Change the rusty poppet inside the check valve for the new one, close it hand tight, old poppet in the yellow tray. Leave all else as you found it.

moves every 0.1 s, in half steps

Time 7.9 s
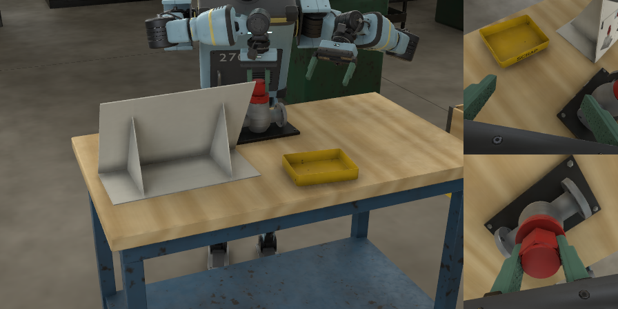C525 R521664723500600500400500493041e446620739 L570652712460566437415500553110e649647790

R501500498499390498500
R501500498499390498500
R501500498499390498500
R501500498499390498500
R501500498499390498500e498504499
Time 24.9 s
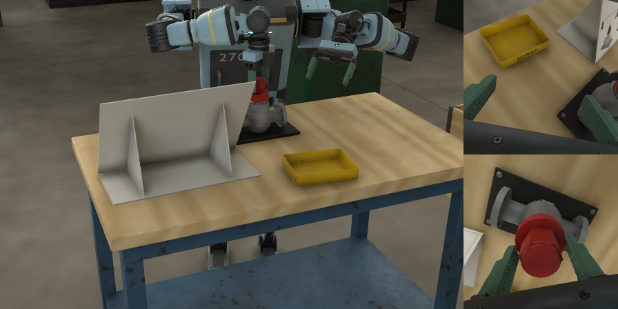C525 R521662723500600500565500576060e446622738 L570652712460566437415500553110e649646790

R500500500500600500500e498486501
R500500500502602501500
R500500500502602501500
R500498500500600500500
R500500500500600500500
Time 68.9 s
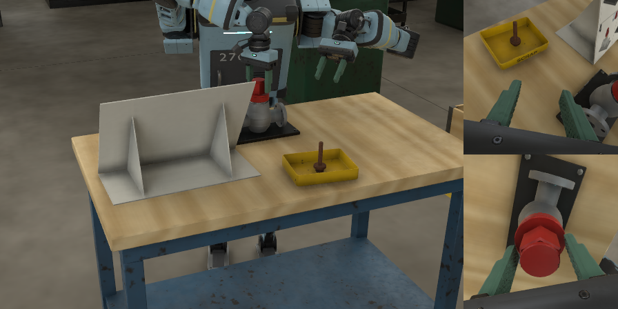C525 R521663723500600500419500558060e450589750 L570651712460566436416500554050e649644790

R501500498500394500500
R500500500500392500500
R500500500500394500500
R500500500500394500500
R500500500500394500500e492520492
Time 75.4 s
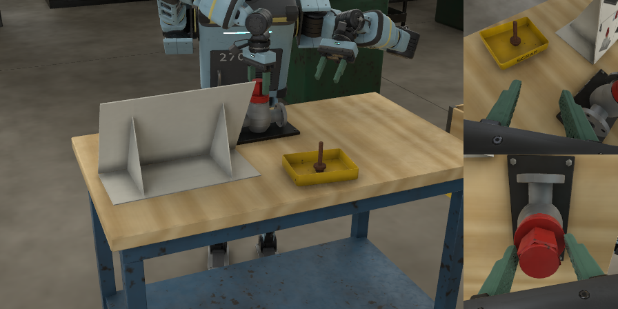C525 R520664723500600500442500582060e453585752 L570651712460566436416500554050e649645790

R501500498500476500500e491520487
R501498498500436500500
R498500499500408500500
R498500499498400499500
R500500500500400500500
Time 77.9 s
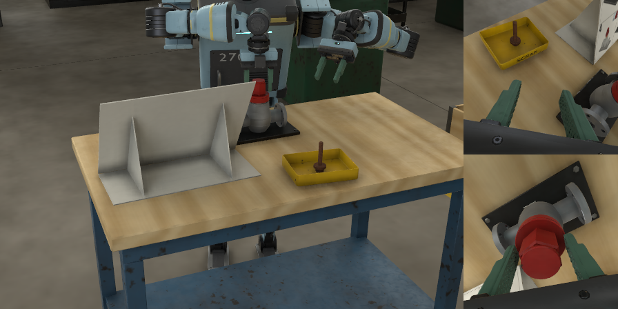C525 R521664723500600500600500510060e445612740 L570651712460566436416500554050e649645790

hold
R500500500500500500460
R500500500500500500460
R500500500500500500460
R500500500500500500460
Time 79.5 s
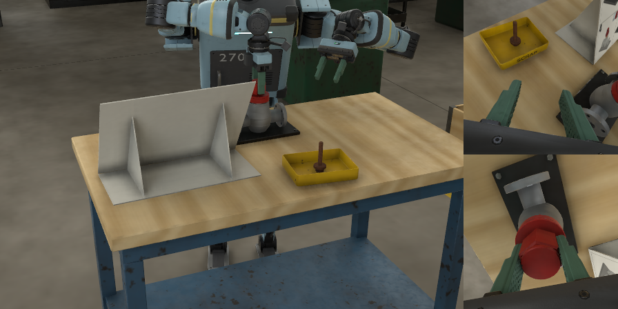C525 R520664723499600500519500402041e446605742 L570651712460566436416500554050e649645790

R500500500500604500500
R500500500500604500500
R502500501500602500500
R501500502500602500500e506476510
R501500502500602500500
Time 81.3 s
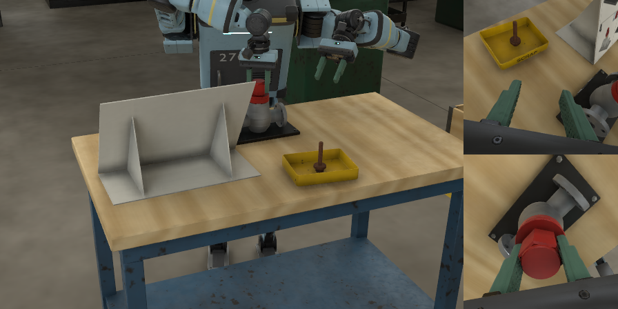C525 R520664723499600499403500523042e449592748 L570651712460566436416500554050e649645790

hold
R500500500500504500500
R501500498
R501494498
R500484500
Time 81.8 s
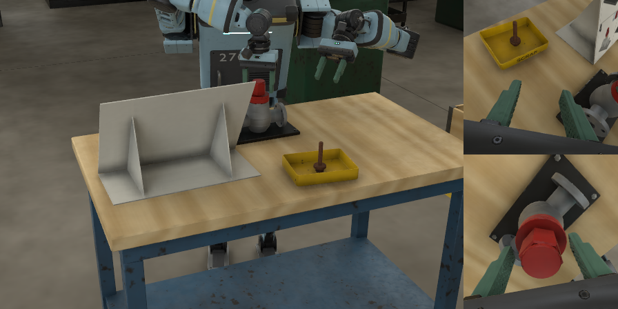C525 R520664723499600500403499526070e450592748 L570651712460566436416500554050e649645790

R498468499
R494450498498496499500e491474516
R481446495493490496500e467480514
R460452487486480490500e432498506
R438468478479468488500e400518501
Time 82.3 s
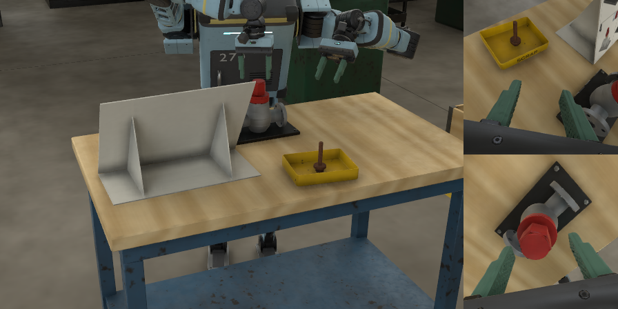C525 R516652722503600494402504518070e442588751 L570651712459566436416500554050e649645790

R421480472471460486500e380530506
R414488467466456486500
R410488466461456489500
R411488469461458491500e379544541
R411486471460458493500e381560546
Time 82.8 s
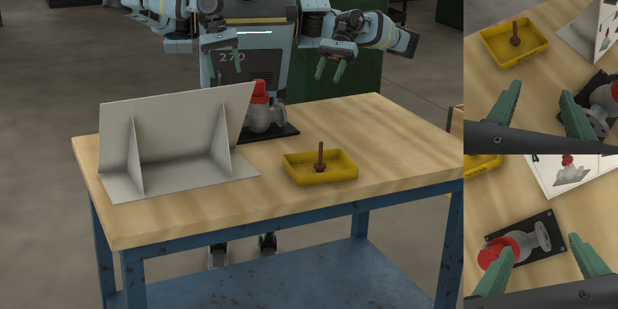C525 R493647714522592468404514474070e408597758 L570651712459566436416500554050e649645790

R411488469459460497500
R417488470459464499500
R433490479465472499500
R454492485477482500500
R476494491487490501500
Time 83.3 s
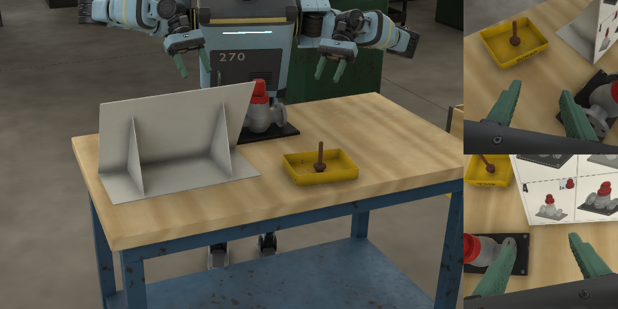C525 R473644707536578448417502444070e386611772 L570651712459566436416500554050e649645790

hold
hold
hold
hold
hold
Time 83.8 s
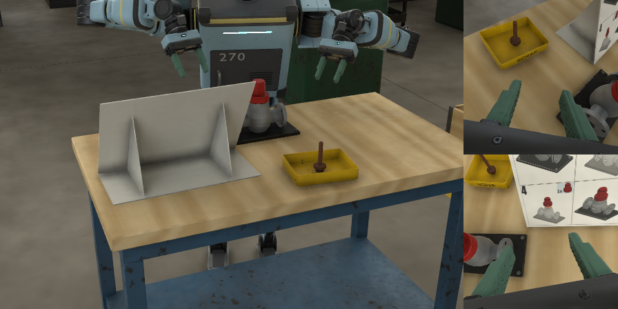C525 R472644707537577447418500443070e385611773 L570651712460566436416500554050e649645790

hold
hold
hold
hold
hold
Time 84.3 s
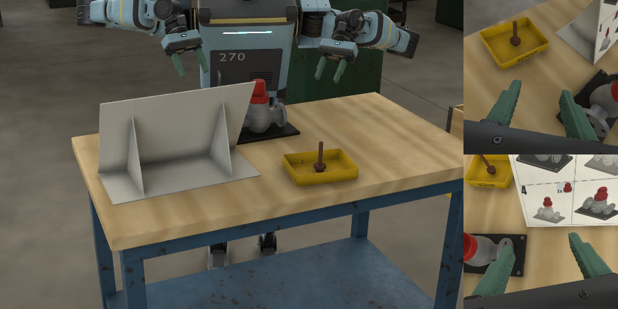C525 R472644707537577447418500443070e385611773 L570651712460566436416500554050e649645790

done
